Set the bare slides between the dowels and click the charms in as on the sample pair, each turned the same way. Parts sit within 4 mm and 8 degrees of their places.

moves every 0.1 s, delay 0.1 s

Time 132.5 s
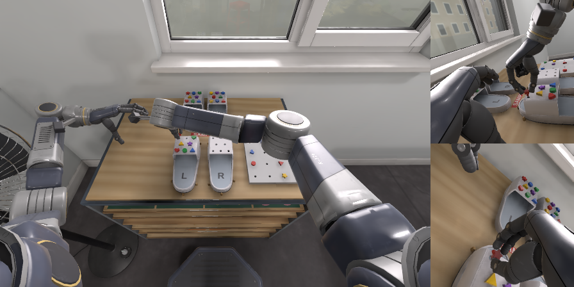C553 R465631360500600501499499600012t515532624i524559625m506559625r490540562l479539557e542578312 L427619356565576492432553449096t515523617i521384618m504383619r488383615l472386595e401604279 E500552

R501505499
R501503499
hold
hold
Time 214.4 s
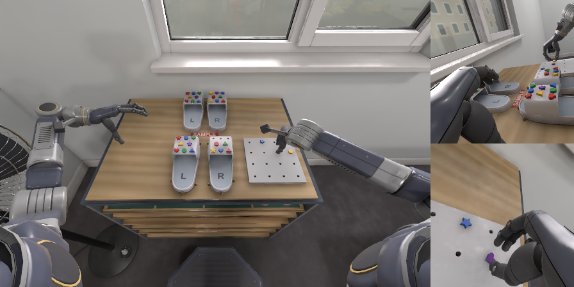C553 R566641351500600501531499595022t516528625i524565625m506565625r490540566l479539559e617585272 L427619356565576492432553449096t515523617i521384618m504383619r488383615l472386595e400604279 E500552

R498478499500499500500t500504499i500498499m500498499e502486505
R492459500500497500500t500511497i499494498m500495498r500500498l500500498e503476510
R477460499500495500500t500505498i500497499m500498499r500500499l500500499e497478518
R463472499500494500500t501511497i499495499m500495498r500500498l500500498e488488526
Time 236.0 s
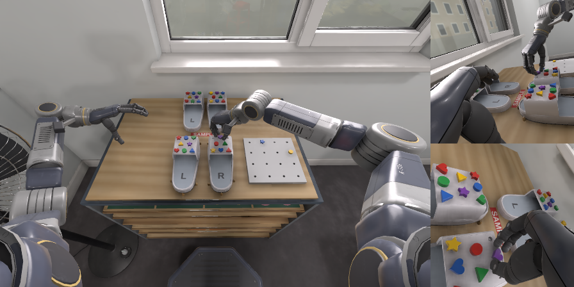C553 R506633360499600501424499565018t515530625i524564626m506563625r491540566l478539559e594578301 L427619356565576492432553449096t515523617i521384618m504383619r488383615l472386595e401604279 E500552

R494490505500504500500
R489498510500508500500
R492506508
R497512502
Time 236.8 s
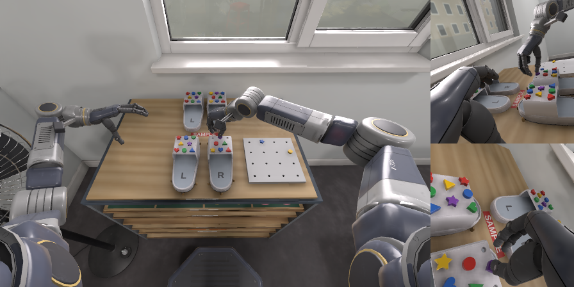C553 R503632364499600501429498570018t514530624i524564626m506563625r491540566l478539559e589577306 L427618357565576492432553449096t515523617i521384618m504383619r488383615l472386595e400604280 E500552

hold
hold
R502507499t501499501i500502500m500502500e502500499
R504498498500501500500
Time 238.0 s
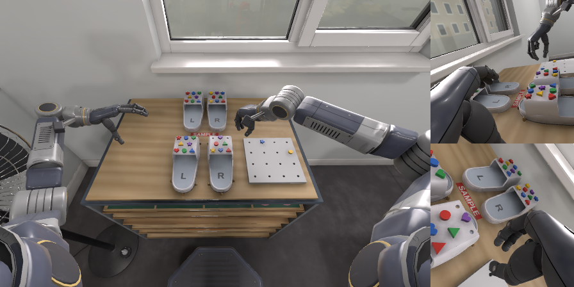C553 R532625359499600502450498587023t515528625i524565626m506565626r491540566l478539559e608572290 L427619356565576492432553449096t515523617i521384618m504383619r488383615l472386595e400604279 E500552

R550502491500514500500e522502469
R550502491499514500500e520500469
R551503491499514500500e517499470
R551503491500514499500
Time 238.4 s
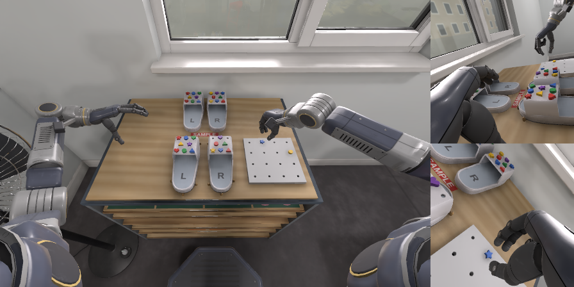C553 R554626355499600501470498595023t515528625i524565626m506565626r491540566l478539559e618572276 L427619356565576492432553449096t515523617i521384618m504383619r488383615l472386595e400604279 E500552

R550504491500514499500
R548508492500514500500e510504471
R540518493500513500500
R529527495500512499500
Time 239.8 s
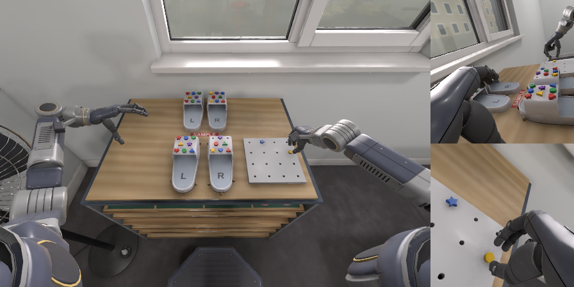C553 R580641351500600502500498600023t515528625i524565626m506565626r491540566l478539559e623581257 L427619356565576492432553449096t515523617i521384618m504383619r488383615l472386595e400604279 E500552

R499512499500500499500e498503504
R499511500
R499509499
R500507499
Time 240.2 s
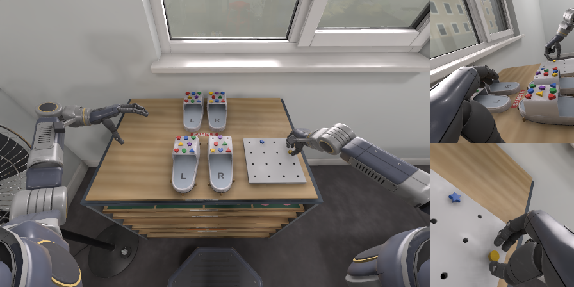C553 R580646351501600501500499600023t515528625i524565626m506565626r491540566l478539559e623583258 L427619356565576492432553449096t515523617i521384618m504383619r488383615l472386595e400604279 E500552

hold
R501502499
hold
Rt499501499
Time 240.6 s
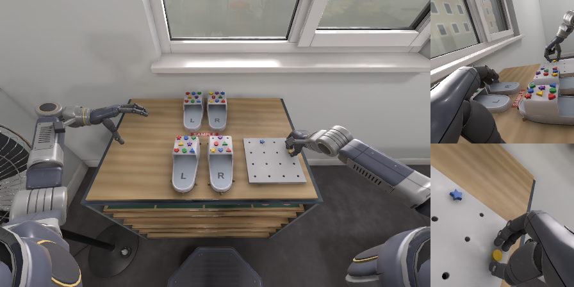C553 R580647351501600501500499600023t515528625i524565626m506565626r491540566l478539559e623584258 L427619356565576492432553449096t515523617i521384618m504383619r488383615l472386595e401604279 E500552

hold
Rt500507500i500493500m500495500
Rt500505500
R501501499500500500500t500506500i500493500m500494500
Rt500507499i500493499m500494499
Ri500493499m500494499
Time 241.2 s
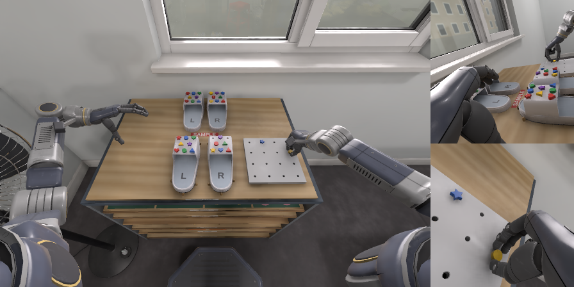C553 R580647351500600501500499600015t515530625i524559626m506561626r491540566l478539559e623584258 L427619357565576492432553449096t515523617i521384618m504383619r488383615l472386595e401604279 E500552

Rt500503499i500498499m500499499
Rt500506498i499498499m500499499r500500499l501500499
Rr499500498l501500498
R500499499r499500497
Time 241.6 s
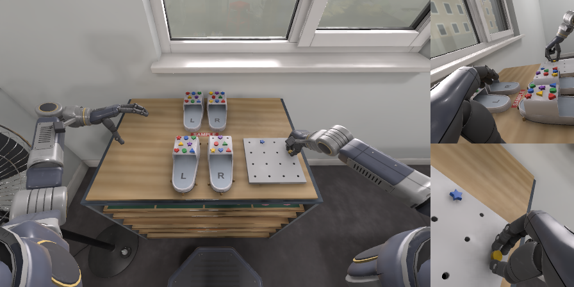C553 R580647351500600501500499600013t515530625i524557626m506558625r491540566l479539559e623584258 L427619356565576492432553449096t515523617i521384618m504383619r488383615l472386595e401604279 E500552

R500495499l500500498
R500493499
hold
hold
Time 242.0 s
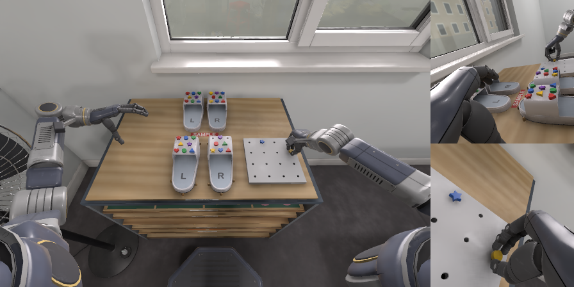C553 R580646351501600501500499600012t515531625i524557626m506559625r490540563l479539557e623583258 L427619356565576492432553449096t515523617i521384618m504383619r488383615l472386595e400604279 E500552

hold
hold
R500494499
R500487499
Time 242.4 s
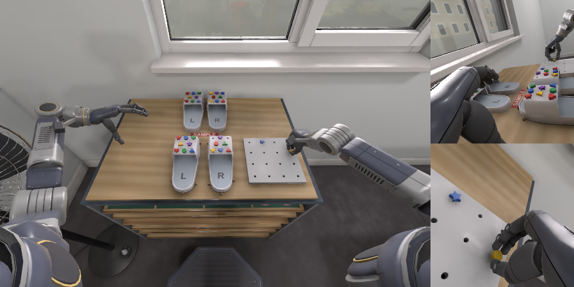C553 R580645351501600501500499600012t515531625i524557626m506559625r490540563l479539557e623583258 L427619356565576492432553449096t515523617i521384618m504383619r488383615l472386595e400604279 E500552

R500479499
R499473499e504482504
R492465500
R481461501
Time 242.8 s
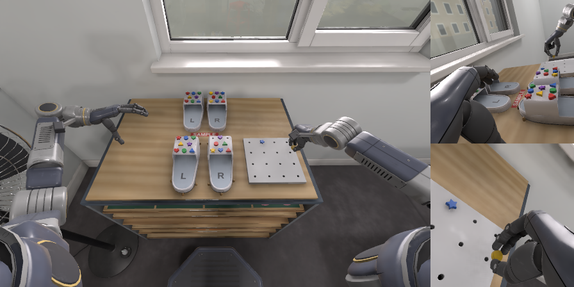C553 R580637351500600501500499600012t515531625i524557626m506559625r490540563l479539557e624578258 L427619356565576492432553449096t515523617i521384618m504383619r488383615l472386595e400604279 E500552

R466470503
R454484504e488492536
R448493505e483496541
R447498505t502505499i499497499r500501499e478502542
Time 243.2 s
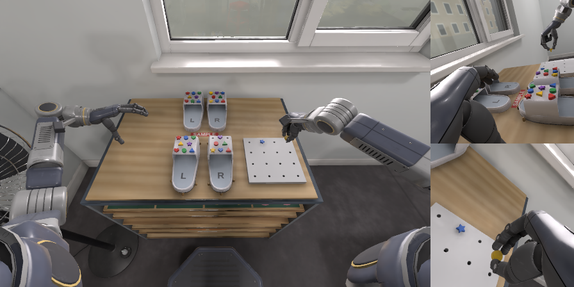C553 R567625352500600501500499600012t515531625i524557626m506559625r490540563l479539557e622573268 L427619356565576492432553449096t515523617i521384618m504383619r488383615l472386595e400604279 E500552

R447499505e474503542
R447499504e471502541
R447499504e467501540
R447499505e463502538
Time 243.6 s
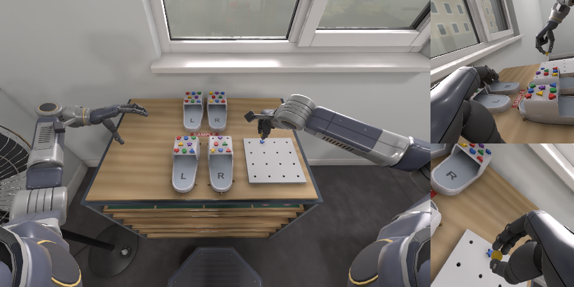C553 R543624355501600501500499600012t516531625i524558626m506559625r490541562l479539557e611573286 L427619356565576492432553449096t515523617i521384618m504383619r488383615l472386595e400604279 E500552

R448499505e460501535
R448499504e458499532
R449499504e457500528
R451499504e458501523
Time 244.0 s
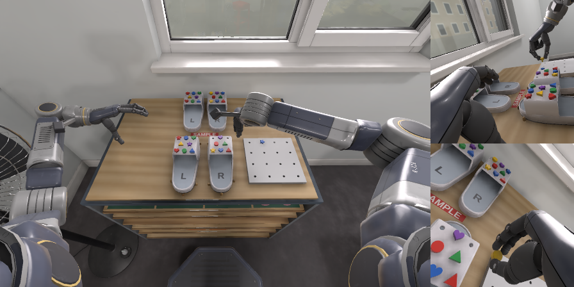C553 R520624357501600501500499600012t516531625i524558626m506559625r490541562l479539557e595573302 L427619356565576492432553449096t515523617i521384618m504383619r488383615l472386595e401604279 E500552

R459501503e463501517
R469504502e471503511
R481507501e481504506
R490508500
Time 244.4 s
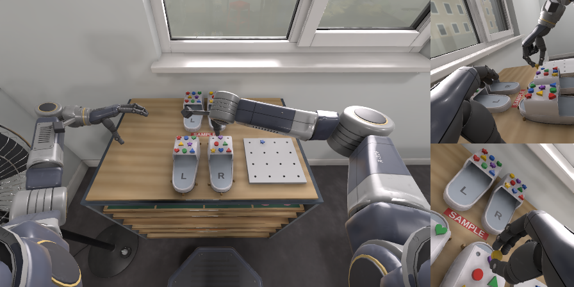C553 R502625359501600501500499600012t516531625i524558626m506559625r490541562l479539557e579573310 L427619356565576492432553449096t515523617i521384618m504383619r488383615l472386595e401604279 E500552

R497505500
R500501499
Rt500505499i500497499l500501499
hold
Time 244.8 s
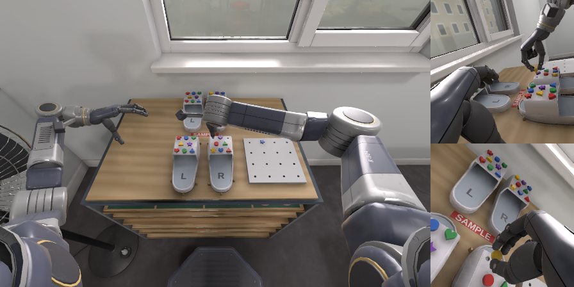C553 R499628360501600501500499600012t516531625i524558626m506559625r490541562l479539557e576575310 L427619356565576492432553449096t515523617i521384618m504383619r488383615l472386595e401604279 E500552

R501501499
R501506499
R501510500
R501510500
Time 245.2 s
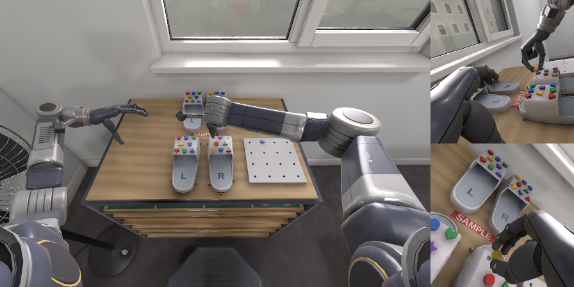C553 R499629360501600501500499600012t515531625i524557626m506559625r490541562l478540556e576575310 L427619356565576492432553449096t515523617i521384618m504383619r488383615l472386595e401604279 E500552

R501507499
R501506499
R501506499
hold
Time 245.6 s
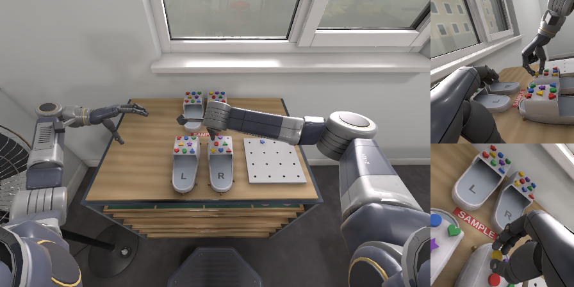C553 R499633360501600501500499600012t515531625i524557626m506559625r490541562l478540556e575578310 L427619356565576492432553449096t515523617i521384618m504383619r488383615l472386595e401604279 E500552

hold
hold
Rt500502500i500498500m500499500
R501500499t500501500i500499500m500499500
Rt500499500i500502500m500502500
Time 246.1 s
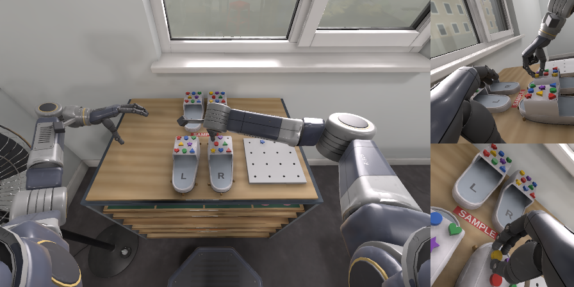C553 R499634360501600501500499600012t515531625i524557626m506559625r490541562l478540556e575578310 L427619356565576492432553449096t515523617i521384618m504383619r488383615l472386595e401604279 E500552

Rt500497500i500503500m500503500
Ri500504500m500504500
hold
Rt500501500i499504500r500500502l500500501
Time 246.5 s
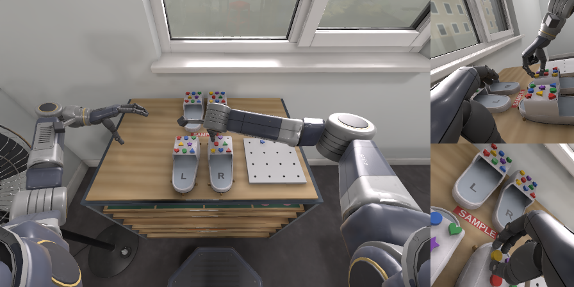C553 R499634360501600501500499600018t515528625i524560626m506562625r490541562l478540556e575578310 L427619356565576492432553449096t515523617i521384618m504383619r488383615l472386595e401604279 E500552

Rl500500502
R501495499t500502500
R501489499i500500499r500500502
R501489504l501500501e500492502
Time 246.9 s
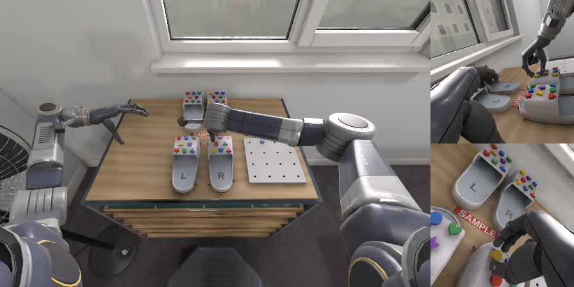C553 R499633360501600501500499600020t515529625i524564626m506563625r490541563l478540557e575578310 L427619356565576492432553449096t515523617i521384618m504383619r488383615l472386595e401604279 E500552

R501495513500500501500e498494502
R500503515t500501499r500499501
R501509508l500499501
R501513501r500499501
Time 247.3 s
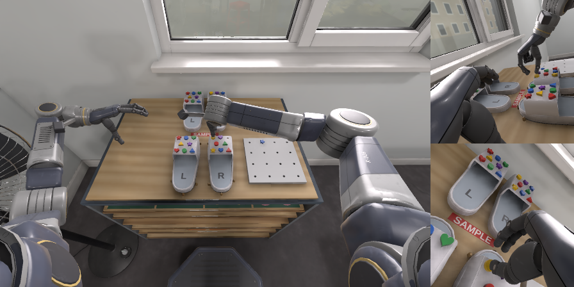C553 R499631364500600501500499600018t515530625i524563625m506563625r490541565l479540558e574576311 L427619356565576492432553449096t515523617i521384618m504383619r488383615l472386595e401604279 E500552

R502515498
R502516498
R503516500
Rt500497502
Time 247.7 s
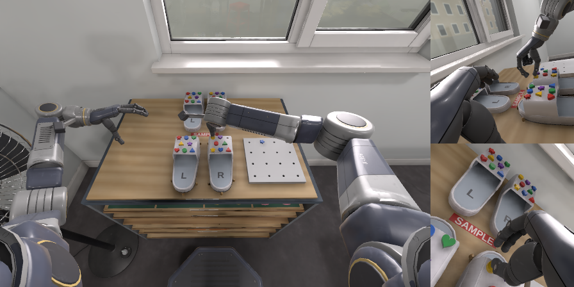C553 R498633366499600502500498600016t515532623i524563625m506563625r490540566l478539559e574578312 L427619357565576492432553449096t515523617i521384618m504383619r488383615l472386595e401604280 E500552

R503515500
Rt500497502
hold
Rt501497502
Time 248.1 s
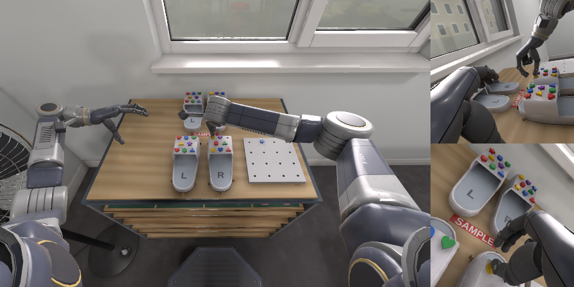C553 R498633366499600501499499600017t514531624i524563625m506563625r490540566l478539559e574578312 L427619357565576492432553449096t515523617i521384618m504383619r488383615l472386595e401604280 E500552

hold
R503515498t501495502i500502500m500502500
R504508498t501494502
R505499498m500502500
R512487499501502499500t500493502e507491500
R521477498501505500500t499494501e515486498
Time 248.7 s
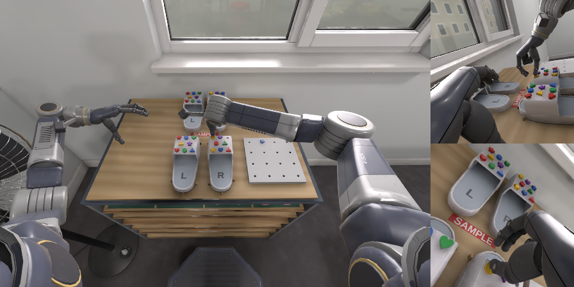C553 R499632365499600500500500600021t516530625i524565625m506565625r490540566l478539559e574577311 L427619357565576492432553449096t515523617i521384618m504383619r488383615l472386595e401604279 E500552

R534479497501508500500t499501499e523490494
R546490497501510500500e529497489
R551498499500511500500t500503499e533501485
R551502500500511500500t500502499e530502484
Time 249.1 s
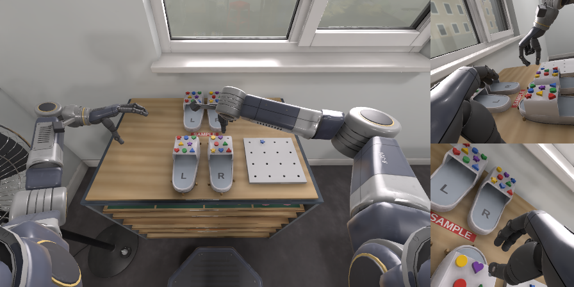C553 R513625365500600501511499599024t515526625i524565625m506565625r490540566l478539559e584573308 L427618356565576492432553449096t515523617i521384618m504383619r488383615l472386595e401604279 E500552

R550504499500511500500e528503483
R550504499500511500500e528503481
R550506499500511500500e525503481
R548509499500511500500
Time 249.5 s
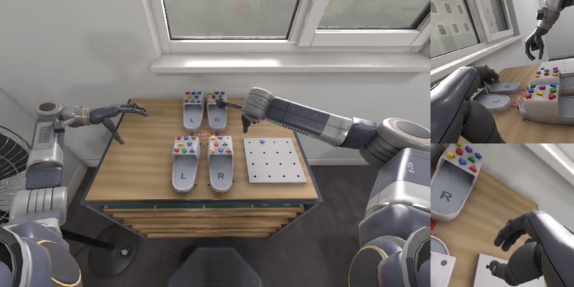C553 R534626364500600501527499596022t515528625i524565625m506565625r490540566l478539559e597574299 L427619356565576492432553449096t515523617i521384618m504383619r488383615l472386595e401604279 E500552

R540518499500510499500
R529527499500509499500
R516529499500507500500
R506524499e498510498
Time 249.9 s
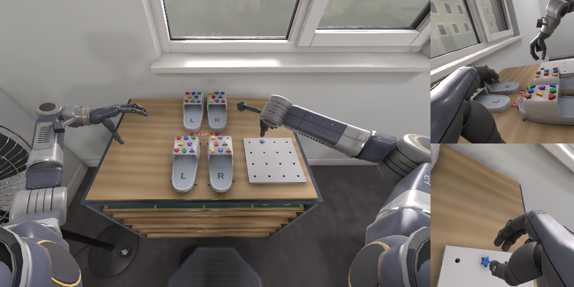C553 R551634365500600501541499591022t515528624i524565625m506565625r490540566l478539559e604579292 L427619356565576492432553449096t515523617i521384618m504383619r488383615l472386595e400604279 E500552

R501514499
hold
R500500499
hold
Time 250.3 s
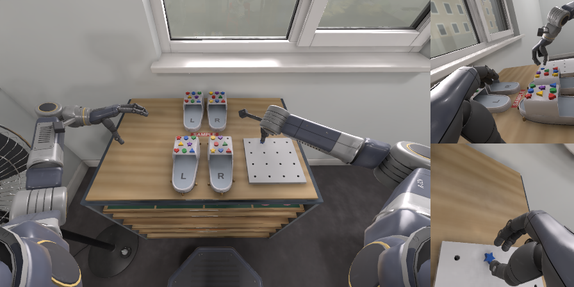C553 R553641364500600501544499590022t515528624i524565625m506565625r490540566l478539559e604582291 L427619356565576492432553449096t515523617i521384618m504383619r488383615l472386595e401604279 E500552

hold
R500505499
R500511499500501499500
R499512499
R500510499
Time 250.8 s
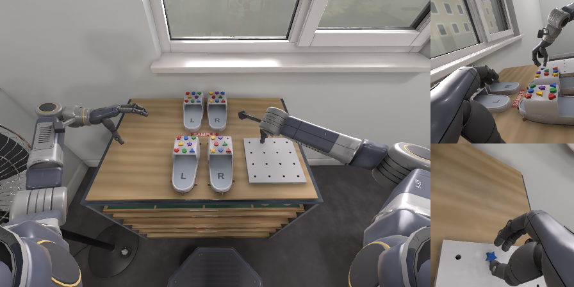C553 R553643364501600501544499590022t515528624i524565625m506565625r490540566l478539559e604583291 L427619356565576492432553449096t515523617i521384618m504383619r488383615l472386595e400604279 E500552

R500508499
R500506499
R500503499
hold
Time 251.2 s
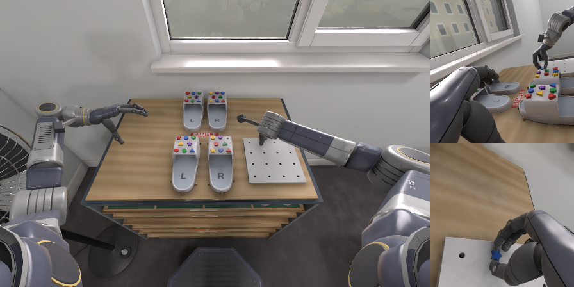C553 R553647365501600501545498589022t515528624i524565625m506565625r490540566l478539559e603585291 L427619356565576492432553449096t515523617i521384618m504383619r488383615l472386595e400604279 E500552

hold
Rt500505500i500496500m500495500
hold
Rm500494500
Rt500506500i500496501m500494500
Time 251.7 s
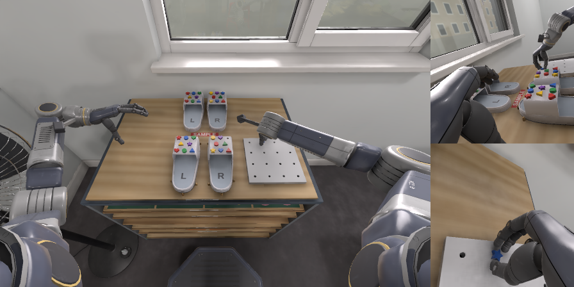C553 R553647365501600501545499589017t515530625i524562625m506562626r490540566l478539559e603585292 L427619356565576492432553449096t515523617i521384618m504383619r488383615l472386595e401604279 E500552

Rt500506500m500494500
Rt500501499i500495500m500500499
Rt500501499i500493499
Rt500506498i500497499m500497498
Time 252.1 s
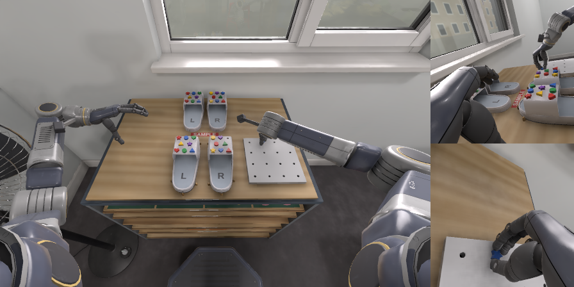C553 R553647365501600501545499589013t515531625i524559626m506558626r490540566l478539559e603585292 L427619356565576492432553449096t515523617i521384618m504383619r488383615l472386595e401604279 E500552

Rt501509499m500495499r500501499l501500499
Ri499499499r500501498l501500498
R501500499r500500497
R501496499r500500497l500501498
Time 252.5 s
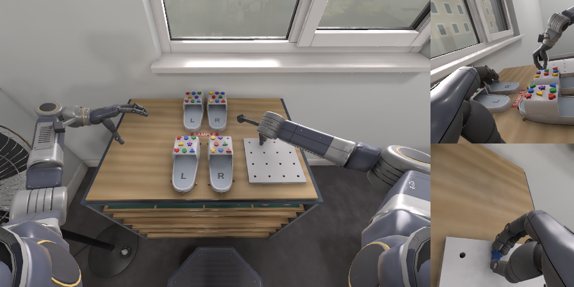C553 R553647365501600501545498589012t515531625i524558626m507558626r490541565l479539558e603585292 L427619356565576492432553449096t515523617i521384618m504383619r488383615l472386595e401604279 E500552

R501494499
R500495499
R500497499
hold
